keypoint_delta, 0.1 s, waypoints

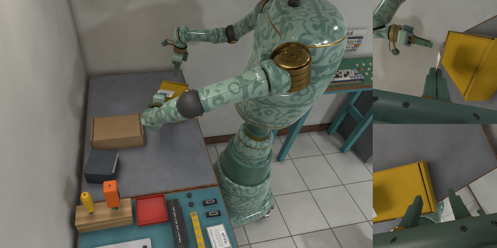R -3 845 1206, -10 100 2, 16 0 99, 49. L -57 824 968, 16 21 96, -5 98 -21, 0. Base. Camera 990, 4 72 69, 100 -6 0

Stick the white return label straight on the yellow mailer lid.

R495504469501499505500499497 L528526560485494504484503502 B499501500
